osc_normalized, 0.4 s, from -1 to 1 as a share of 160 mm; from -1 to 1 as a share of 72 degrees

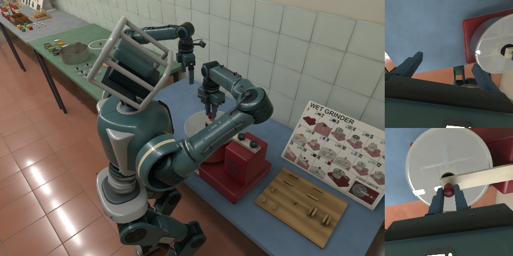R 354 21 279, 1 1 -100, 26 -97 0, 23. L 364 248 355, -1 1 -100, -18 -98 0, 110. Base. Camera -117 -727 952, 34 68 -65, 88 -48 -4

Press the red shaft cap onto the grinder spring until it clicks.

[0.000, 0.001, -0.029, 0.000, 0.000, 0.000, 1.00, 0.000, 0.000, 0.000, 0.000, 0.000, 0.000, -1.00, 0.000, 0.000, 0.000]
